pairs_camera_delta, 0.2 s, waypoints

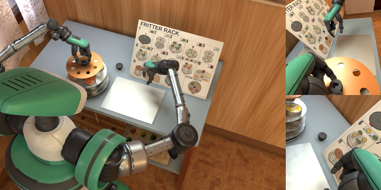R 17 -80 1412, -23 63 74, -36 -77 53, 20, tips 15 22 124, 15 71 126, 7 43 74, -10 40 66, -22 40 59. L -282 -160 1375, 7 84 54, -99 14 -8, 12, tips 15 -27 124, 15 -65 125, 6 -44 63, -10 -43 56, -22 -42 51. Base. Camera 1213, -1 -56 -83

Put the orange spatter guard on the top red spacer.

R: position x=+0 y=+0 z=+0 grip=-1 thumb thumb_x=+0 thumb_y=+0 thumb_z=+1 index index_x=+0 index_y=+0 index_z=+0 middle middle_x=+0 middle_y=+0 middle_z=+0 ring ring_x=+0 ring_y=+0 ring_z=+0 little little_x=+1 little_y=+0 little_z=-1 | L: position x=+0 y=+4 z=+6 rotation rx=+0.0 ry=-0.3 rz=-0.4 grip=-12 thumb thumb_x=+1 thumb_y=-13 thumb_z=-3 index index_x=+2 index_y=+12 index_z=-4 middle middle_x=+0 middle_y=+0 middle_z=+0 ring ring_x=+0 ring_y=+0 ring_z=+0 little little_x=+0 little_y=+0 little_z=+0 | base forward=+0 left=+0 turn_left=+0.0
